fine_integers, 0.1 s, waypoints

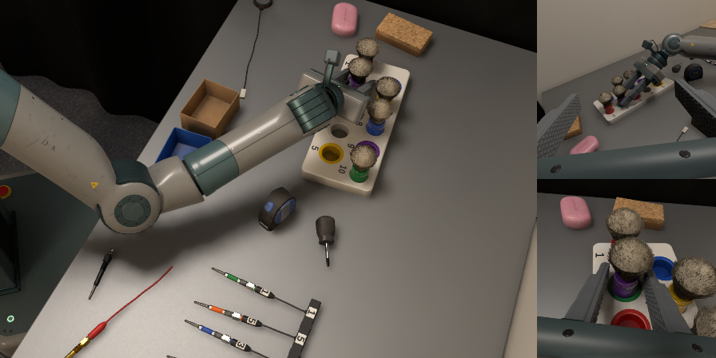R 806 -158 47, 61 58 -54, 69 -72 0, 46. L 642 88 274, 41 -87 -26, -91 -41 -4, 128. Camera 383 -977 1107, 15 51 -85, 97 -25 2
80582,-15776,4733,-22984,-9243,-12625,4631,64160,8796,27425,17453,-11574,13640,12800

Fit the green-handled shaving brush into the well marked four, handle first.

80292,-16100,5133,-23001,-9256,-12614,4631,64192,8819,27438,17446,-11584,13657,12800
